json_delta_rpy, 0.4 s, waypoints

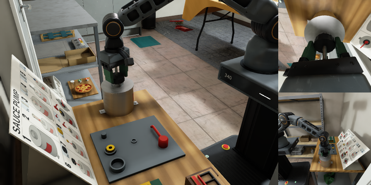R 602 -208 149, 0 0 -100, 97 25 0, 57. Camera 911 534 577, -40 -74 -54, -87 49 -2

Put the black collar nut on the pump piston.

{"arm": {"position": {"x": -0.2, "y": 0.5, "z": -3.3}, "grip": 0.50}}
